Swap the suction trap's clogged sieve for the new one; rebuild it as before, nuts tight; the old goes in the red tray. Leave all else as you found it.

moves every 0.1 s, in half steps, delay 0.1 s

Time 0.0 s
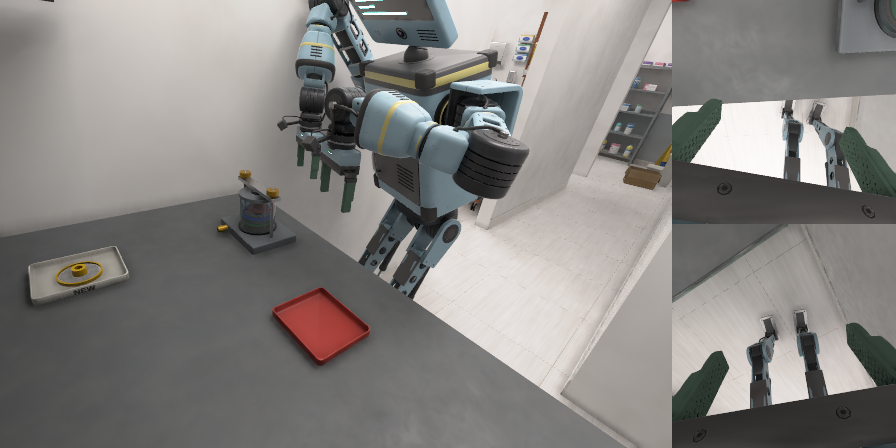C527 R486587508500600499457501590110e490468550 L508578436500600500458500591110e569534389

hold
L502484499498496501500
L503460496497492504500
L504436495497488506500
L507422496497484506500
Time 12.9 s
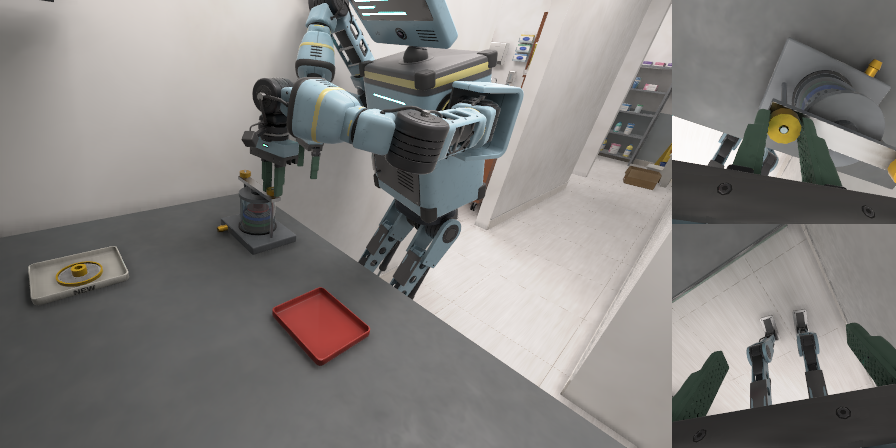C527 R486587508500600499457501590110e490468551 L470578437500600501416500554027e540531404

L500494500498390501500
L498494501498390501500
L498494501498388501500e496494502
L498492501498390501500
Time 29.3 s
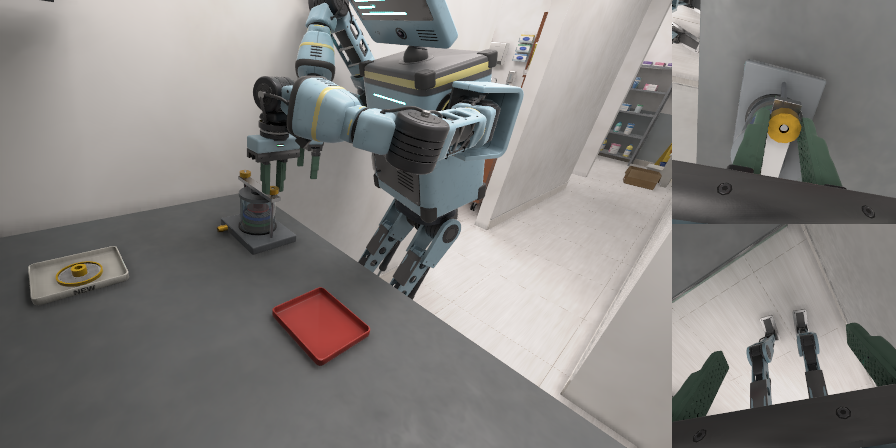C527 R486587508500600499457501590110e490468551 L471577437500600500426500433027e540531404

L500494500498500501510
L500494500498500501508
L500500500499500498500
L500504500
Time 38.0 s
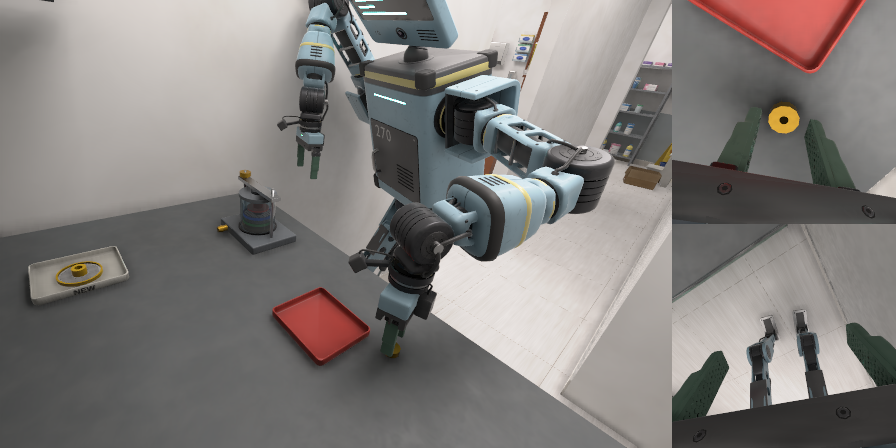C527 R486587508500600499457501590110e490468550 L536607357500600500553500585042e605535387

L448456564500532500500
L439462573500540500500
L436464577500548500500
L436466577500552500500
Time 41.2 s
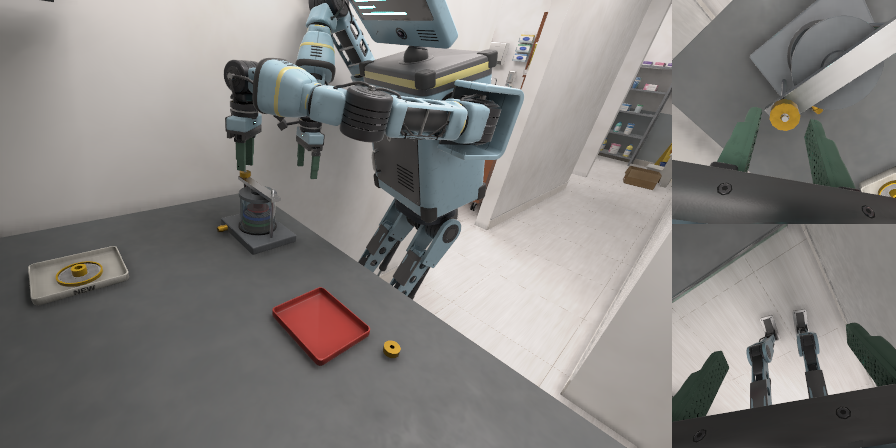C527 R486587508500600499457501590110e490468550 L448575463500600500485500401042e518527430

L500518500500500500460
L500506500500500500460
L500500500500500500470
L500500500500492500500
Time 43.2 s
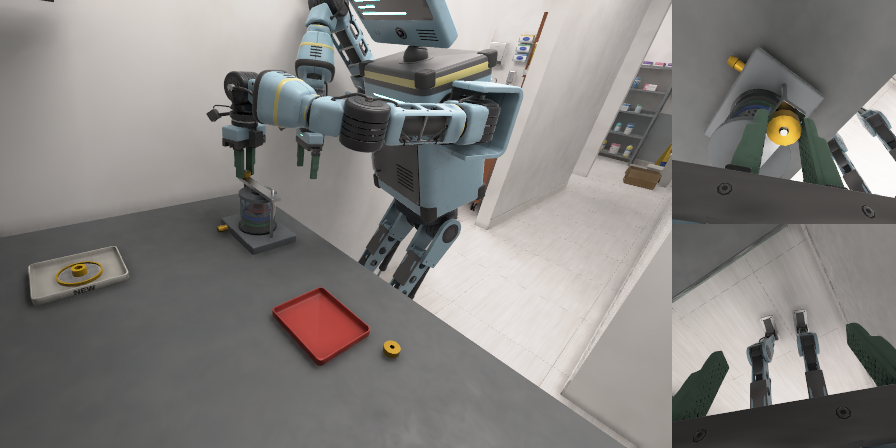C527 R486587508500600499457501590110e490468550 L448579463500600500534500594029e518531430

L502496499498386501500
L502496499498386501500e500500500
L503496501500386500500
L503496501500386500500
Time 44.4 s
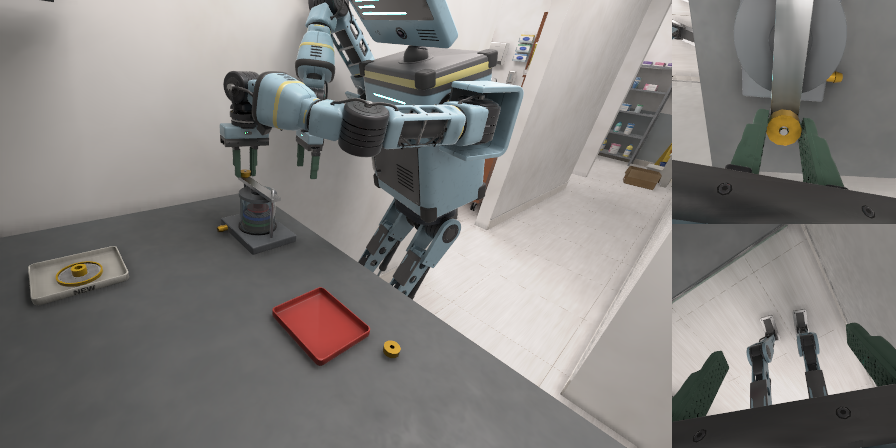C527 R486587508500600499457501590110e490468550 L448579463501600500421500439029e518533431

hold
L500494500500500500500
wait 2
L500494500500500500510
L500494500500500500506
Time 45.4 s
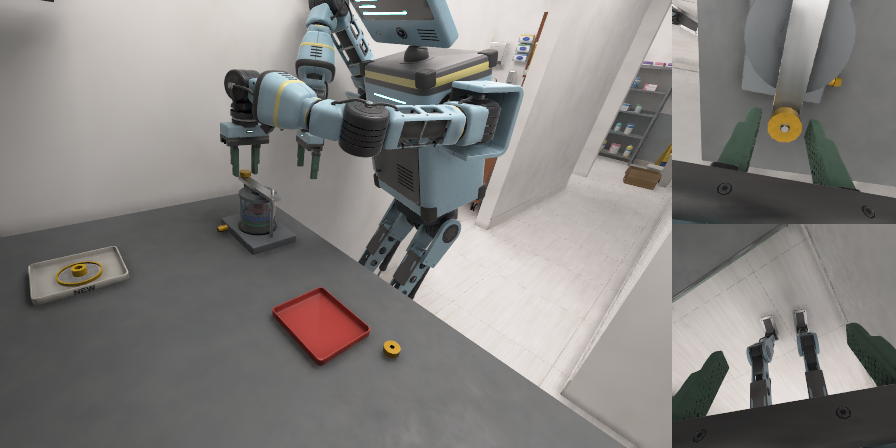C527 R486587508500600499457501590110e490468550 L448578463500600500417500444046e518533431

L500502500500616500500
L500500500500616500500
L500500500499618498500
L500500500499618498500e499492498
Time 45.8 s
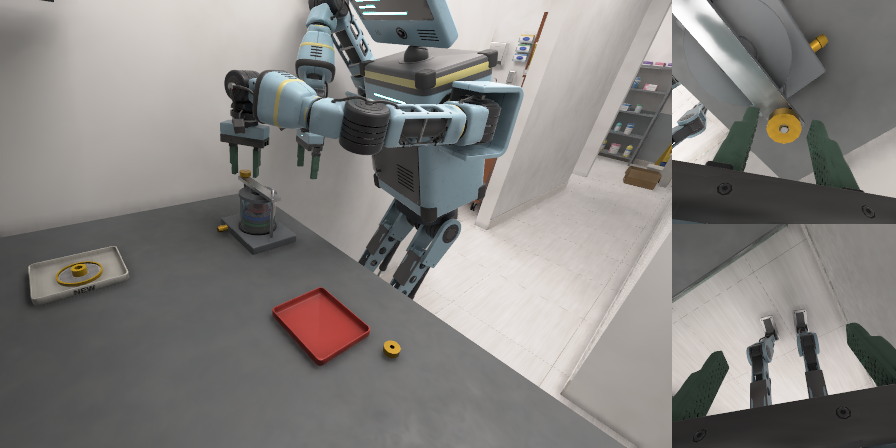C527 R486587508500600499457501590110e490468550 L448578463500600500407500537046e518532431

L500502500501618497500
L500500500502614499500
L500498500500616500500
L502500499500616500500e502492499
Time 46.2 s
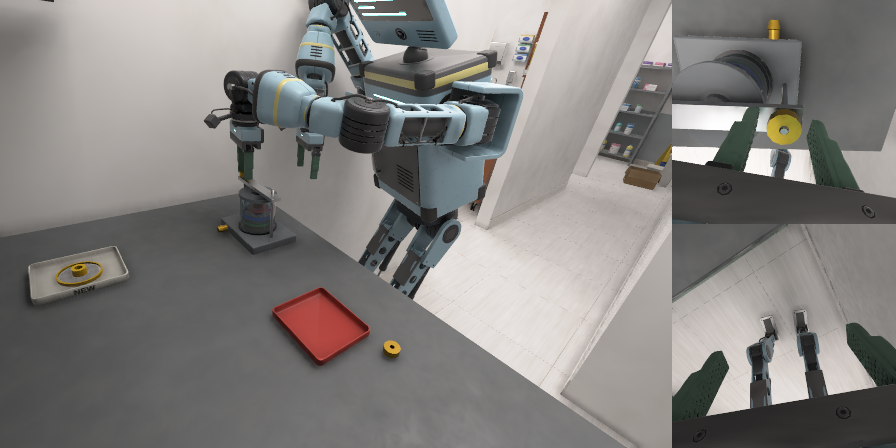C527 R486587508500600499457501590110e490468551 L448579463500600500470500595046e518532430

L500502500499616498500
L499500498499616498500
L500504500499616498500
L500498500500616500500e500492496
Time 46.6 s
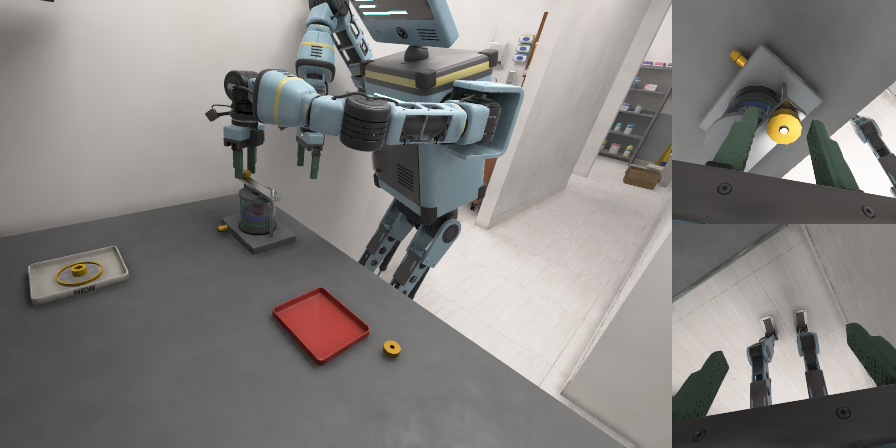C527 R486587508500600499457501590110e490468550 L448579463500600500546500589046e518531431

L500498500500616500500
L500500500500618500500
L500500500500612500500
L500502500499590498500e501494502
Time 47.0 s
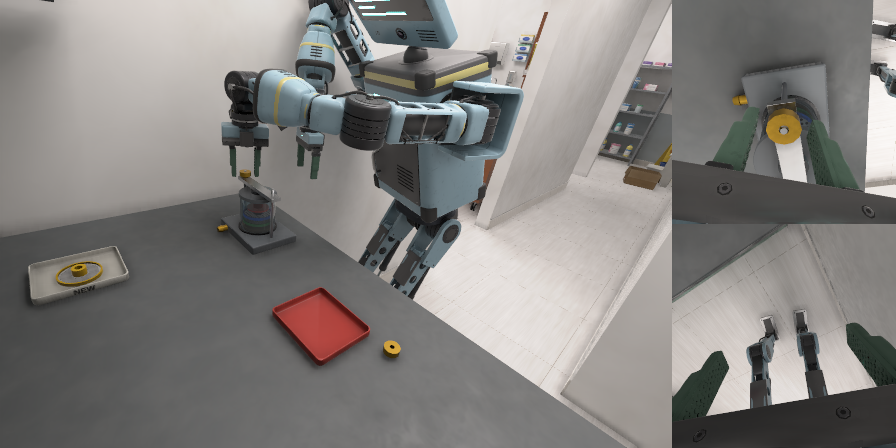C527 R486587508500600499457501590110e490468551 L448579463500600500598500521046e518530430

L500502500499560498460
L500498500500532500460
L500500500500510500460
L500500500500500500472
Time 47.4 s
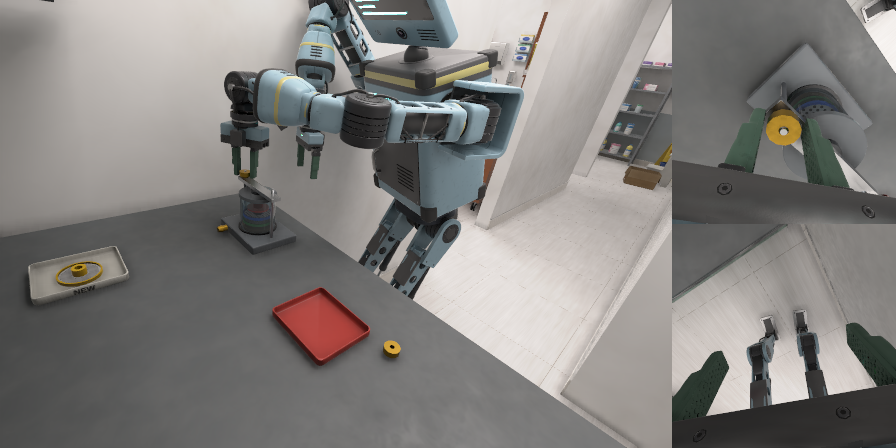C527 R486587508500600499457501590110e490468550 L448579463500600500596500471028e518529430

L500498500500492500500
L500498500500452500500
L500498500501412502500
L500498500501394502500e501498497
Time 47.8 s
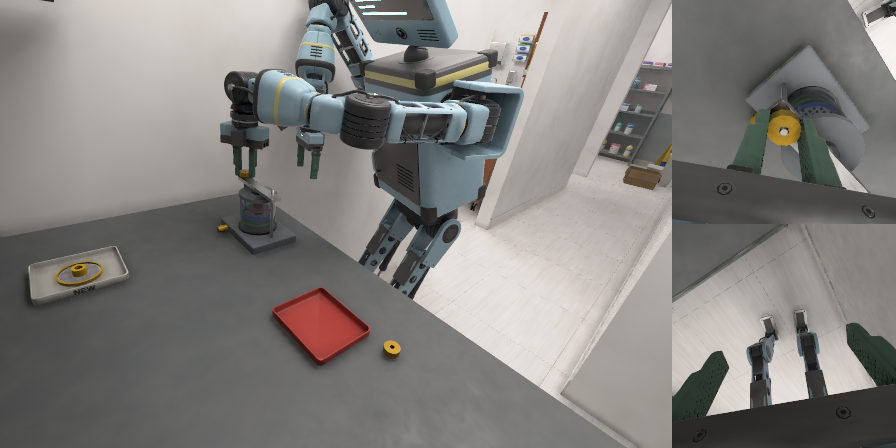C527 R486587508500600499457501590110e490468550 L448579463500600500599500486027e518530430

L500498500501390502500
L500498500501390502500
L500498500499390503500
L500496500499390503500e501498497
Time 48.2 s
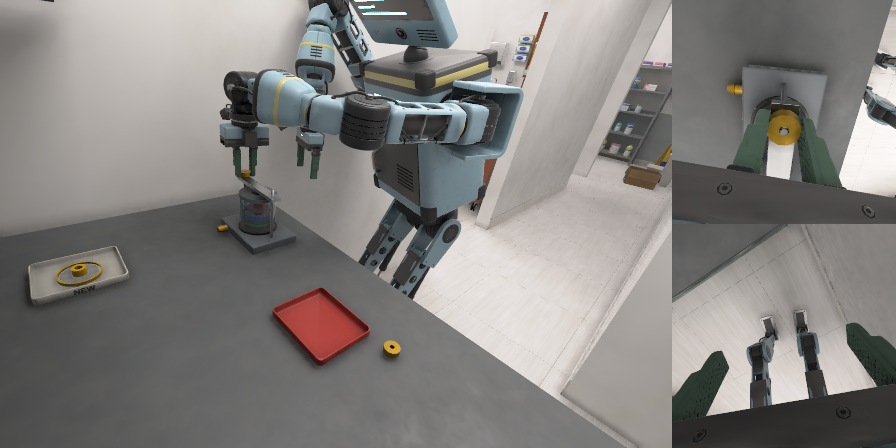C527 R486587508500600499457501590110e490468550 L448579463501600500578500563027e518530430

L500496500499392503500
L500496500499390503500
L500496500499388503500
L500496500498390501500e500496500
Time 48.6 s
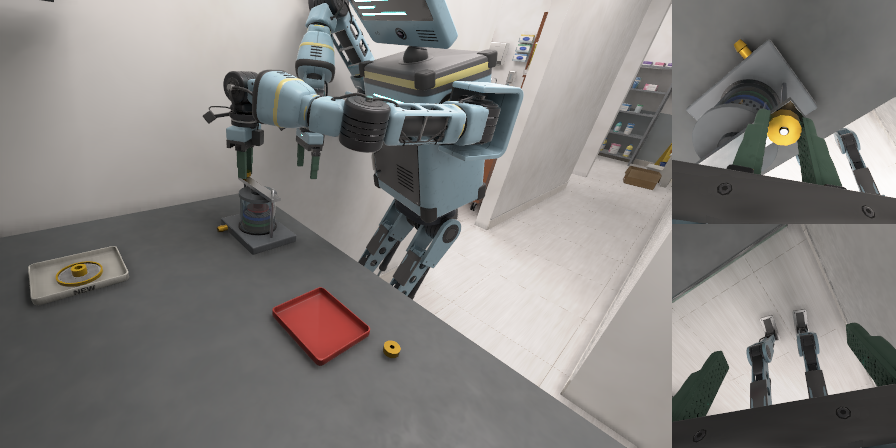C527 R486587508500600499457501590110e490468551 L448579463501600500494500600027e518532430

L500496500498392501500
L500494500498390501500
L500494500498390501500
L500494500498390501500e501498502
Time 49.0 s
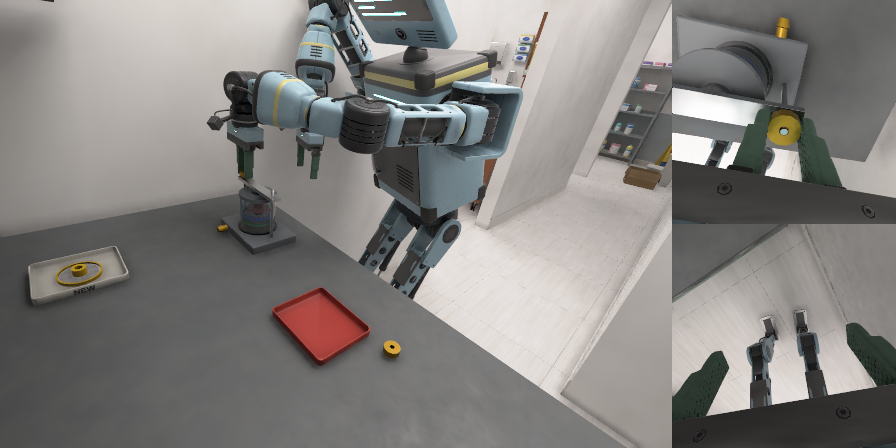C527 R486587508500600499457501590110e490468551 L448579463500600501422500563027e518532430

L500494500498390501500
L500494500498390501500
L500494500498390501500e500498500
L500494500498390501500
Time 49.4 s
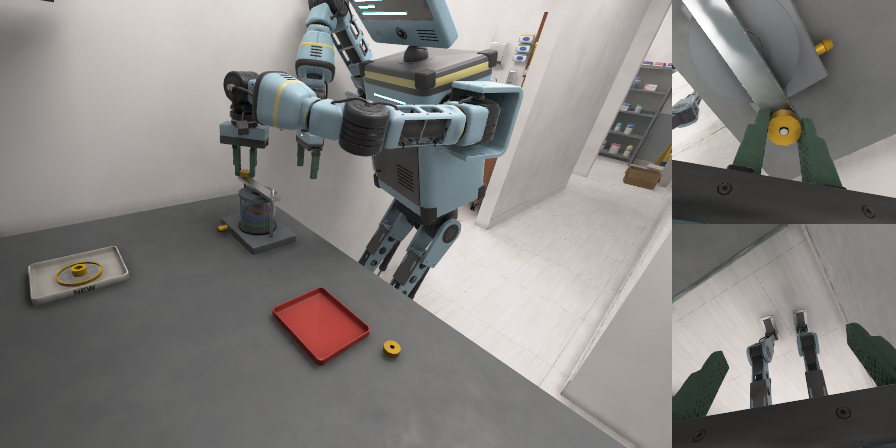C527 R486587508500600499457501590110e490468550 L448579463500600501400500494027e518533431

L500492500498398501500
L500492500498438501500
L500492500498478501500
hold
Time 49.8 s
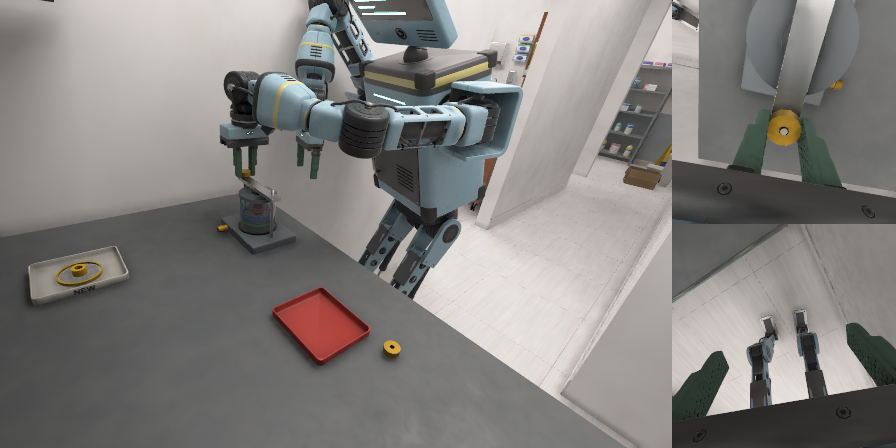C527 R486587508500600499457501590110e490468551 L448579463500600501426501433027e518534431

hold
L500494500498500501510
L500494500498500501508
L502496499
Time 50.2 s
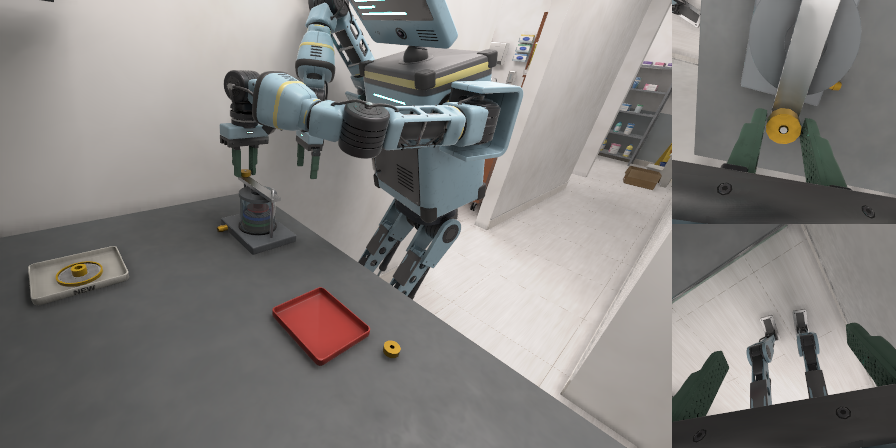C527 R486587508500600499457501590110e490468551 L448578463499600500427500431035e518533431

hold
L500504500499526498511
L500502500499574498500
L500500500500606500500e501490497
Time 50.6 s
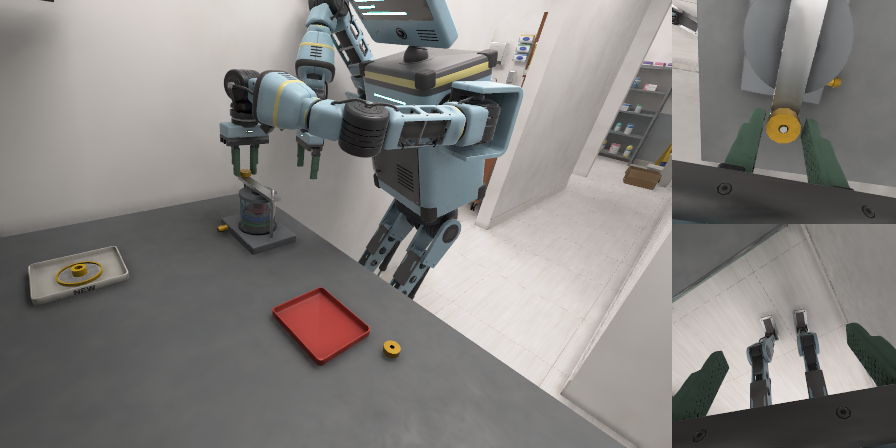C527 R486587508500600499457501590110e490468550 L448578463500600500412500452046e518533431

L500500500500616500500
L502500499499616498500
L500502500499616498500
L500502500500616500500e501492497
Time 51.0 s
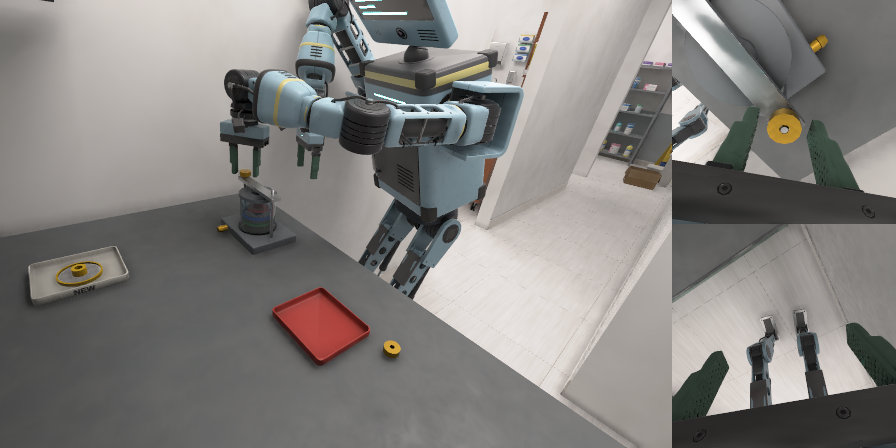C527 R486587508500600499457501590110e490468550 L448578463500600500404500528046e518532431

L500502500500614500500
L500500500499616498500
L500500500499616498500
L500500500501616497500
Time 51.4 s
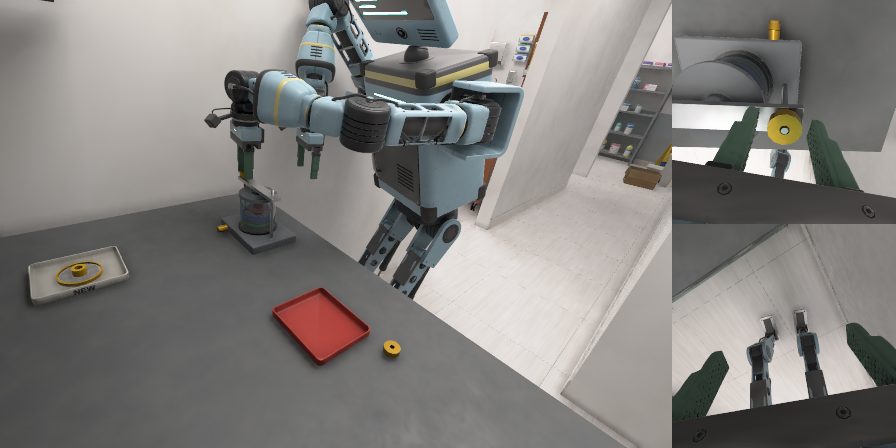C527 R486587508500600499457501590110e490468550 L448579463500600499460500592046e518531431

L500500500501616497500e502492499
L500500500500618500500
L500498500500618500500
L500500500500616500500
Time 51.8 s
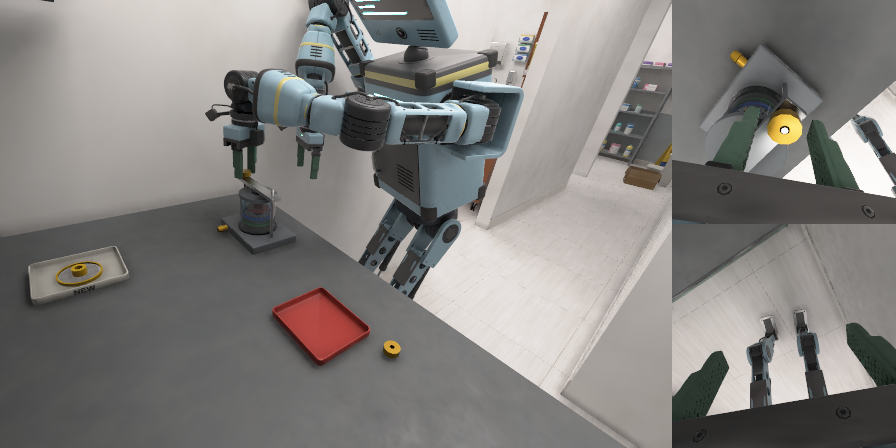C527 R486587508500600499457501590110e490468550 L448579463500600500546500589046e518530430

L500500500500614500500e499494498
L500502500499616498500
L500500500499616498500
L500500500500602500500
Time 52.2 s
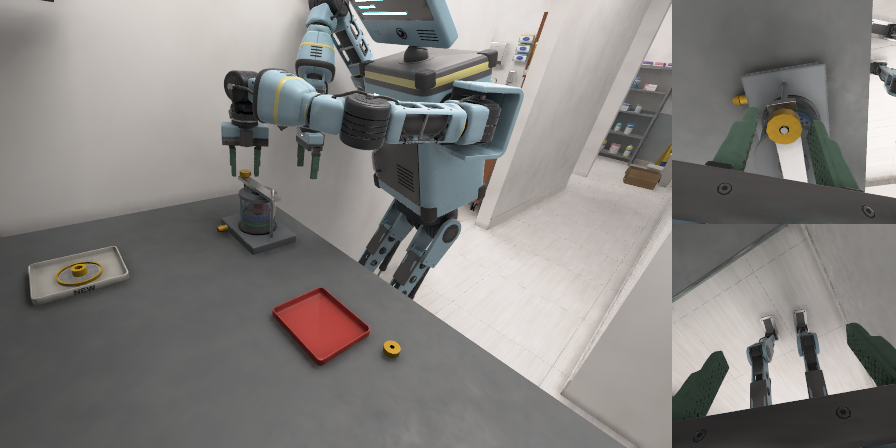C527 R486587508500600499457501590110e490468550 L448579463500600500598500520046e518530430

L500500500500576500500e501494497
L500502500500546500460
L500500500500518500460
L500498500500504500460
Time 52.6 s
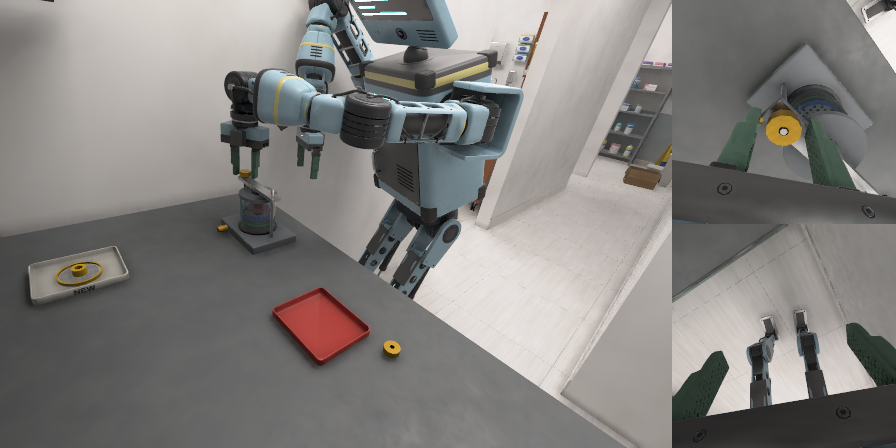C527 R486587508500600499457501590110e490468551 L448579463500600500596500472035e518529430

L500498500500500500471
hold
hold
L500498500500474500500
L500498500500430500500
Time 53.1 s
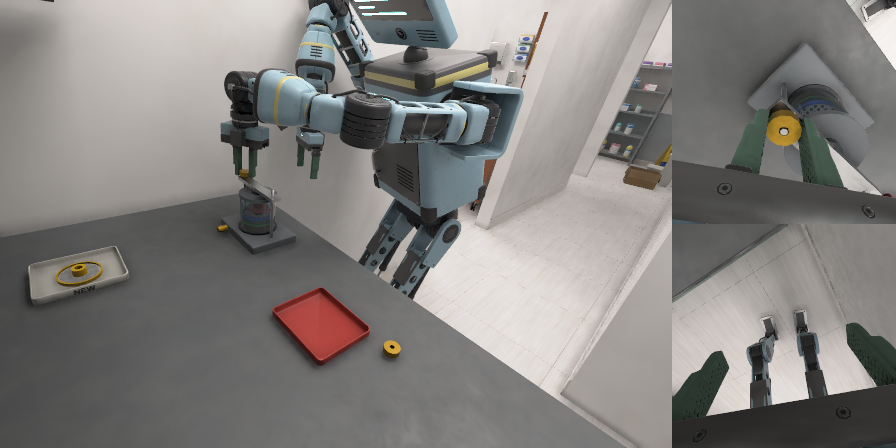C527 R486587508500600499457501590110e490468551 L448579463500600500596500473029e518529430

L500498500500400500500
L500498500500390500500e501496502
L500496500501390502500
L500496500499390503500
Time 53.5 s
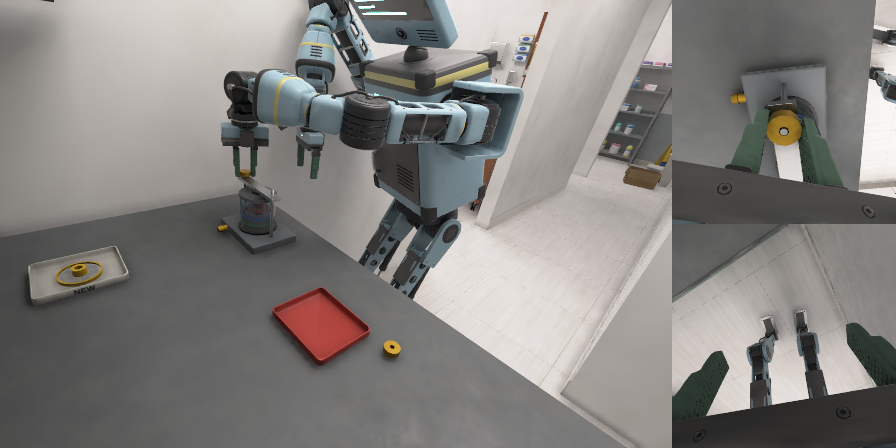C527 R486587508500600499457501590110e490468551 L448579463500600500589500545029e518530430

L500496500498390501500
L500496500501390502500e499498498
L500496500499390503500
L500496500498390501500
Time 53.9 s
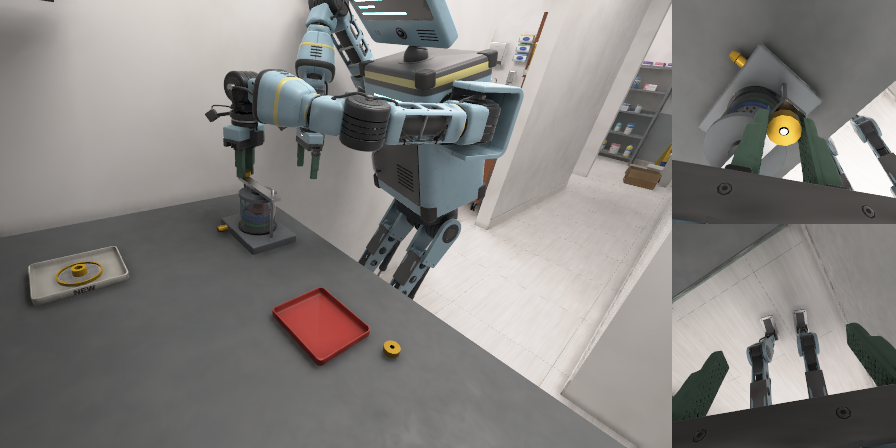C527 R486587508500600499457501590110e490468550 L448579463500600500526500597029e518530430

L500496500500390500500
L500496500499390503500e502498499
L500494500499390503500
L500494500500390500500
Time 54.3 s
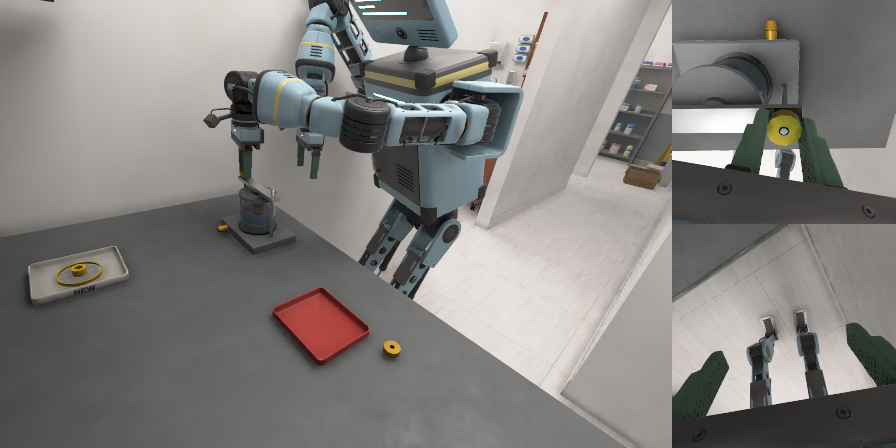C527 R486587508500600499457501590110e490468550 L448579463500600500445500584029e518531430

L500494500500390500500
L500494500499390503500e501498497
L500494500499390503500
L500494500501390502500
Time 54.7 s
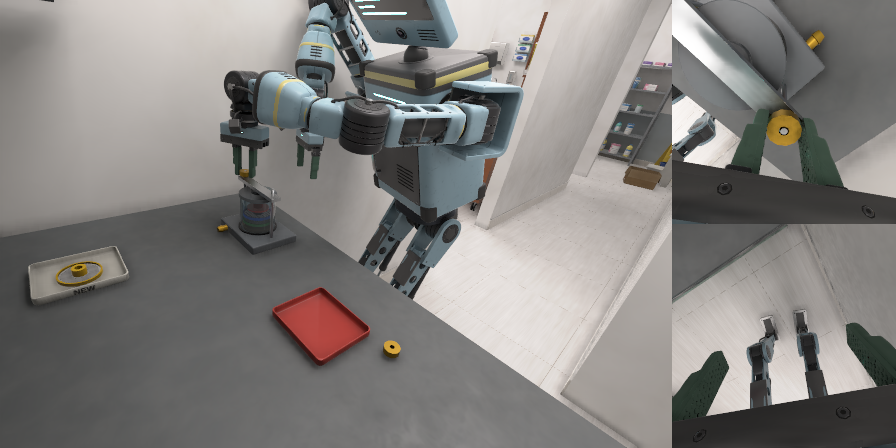C527 R486587508500600499457501590110e490468550 L448579463500600500401500516029e518532431

L500494500501390502500e500500500
L500492500501392502500
L500492500500416500500
L500492500498460501500
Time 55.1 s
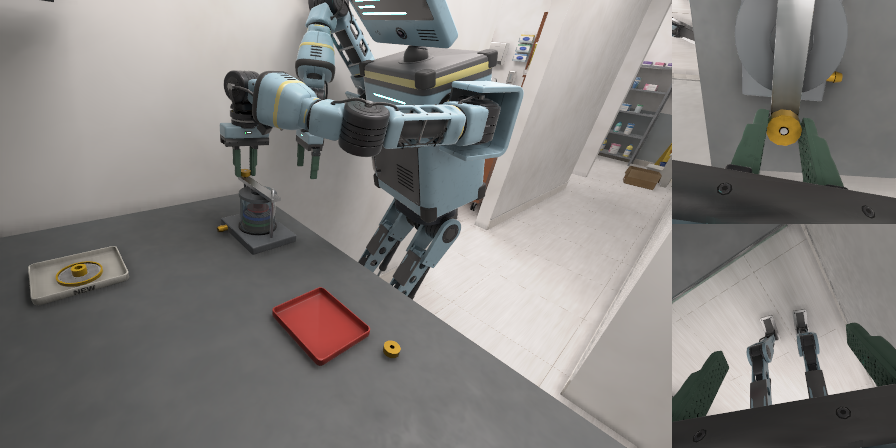C527 R486587508500600499457501590110e490468550 L448579463501600500424501435029e518533431

L500492500498490501500
hold
hold
L500494500500500500510
L500494500500500500506
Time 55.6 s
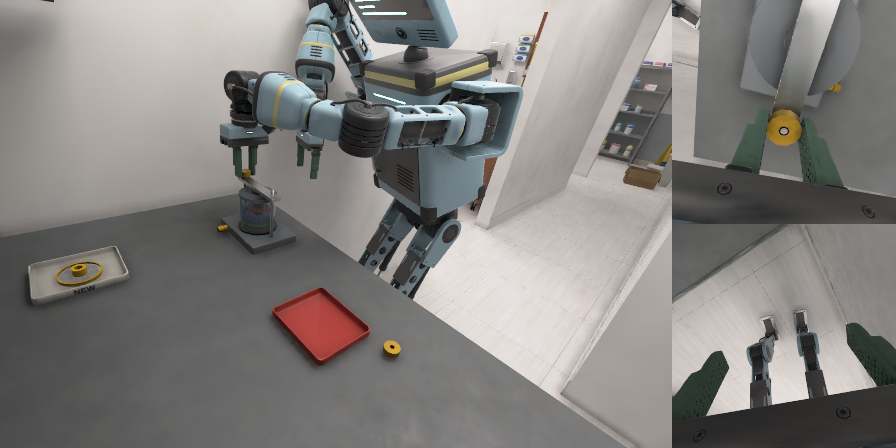C527 R486587508500600499457501590110e490468550 L448579463500600500427500432029e518534431

L502496499500500500500
hold
L500504500500526500511
L500502500500574500500
